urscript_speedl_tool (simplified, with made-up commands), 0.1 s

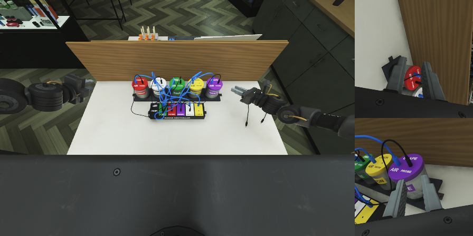R 341 543 472, -59 29 75, 80 15 57, 24. L -420 434 403, 1 59 81, 42 -74 53, 25. Base. Head 0 63. Camera 704, 0 89 46, 100 0 0

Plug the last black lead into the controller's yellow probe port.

right: speedl(in_tool([-0.084, 0.071, -0.159, -0.14, -0.79, 0.83]), a=5)
right: rq_move(198)
left: speedl(in_tool([0.000, 0.000, 0.000, 0.00, 0.00, 0.00]), a=5)
left: rq_move(198)
set_base([0.000, 0.000, 0.00])
set_head([0.00, 0.00])
